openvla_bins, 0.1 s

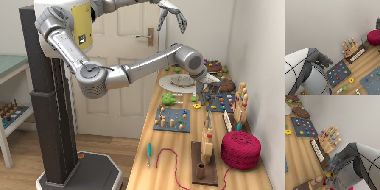R 256 27 1099, 2 90 44, 88 -23 42, 11, tips 16 37 134, 26 64 135, 7 65 135, -11 46 60. L 141 -328 1368, 0 90 43, -98 -10 20, 104, tips 9 10 133, 25 -112 135, 6 -113 135, -11 -113 131. Base. Camera 731, 0 -90 -43

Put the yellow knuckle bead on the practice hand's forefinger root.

130 133 125 128 131 129 0 128 128 128 128 128 128 128 128 128 128 128 128 128 128 128 128 128 128 255 128 128 128 128 128 128 128 128 128 128 128 128 128 128 128
